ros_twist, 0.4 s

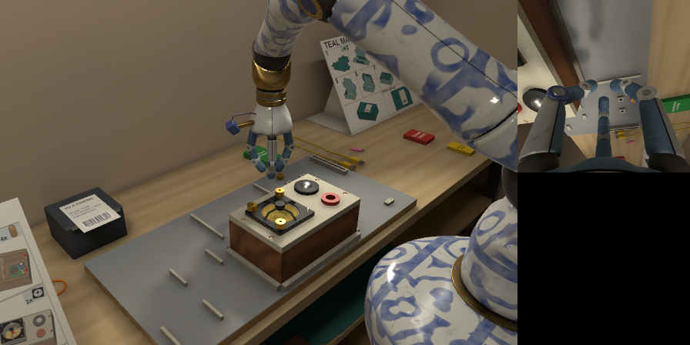R 574 -57 118, -1 0 -100, 75 -66 -1, 23, tips 0 -20 147, 17 10 147, -17 10 147. Base. Camera -30 545 584, 64 -60 -49, -68 -73 0

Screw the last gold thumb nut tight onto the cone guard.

twist: {linear: {x: 0.064, y: -0.096, z: -0.058}, angular: {x: 0.01, y: -0.01, z: 1.33}}
gripper: {position: 0.023}
thumb: {thumb_x: 0.000, thumb_y: 0.000, thumb_z: 0.000}
index: {index_x: 0.000, index_y: 0.000, index_z: 0.000}
middle: {middle_x: 0.000, middle_y: 0.000, middle_z: 0.000}
cmd_vel: {linear: {x: 0.000, y: 0.000}, angular: {z: 0.000}}
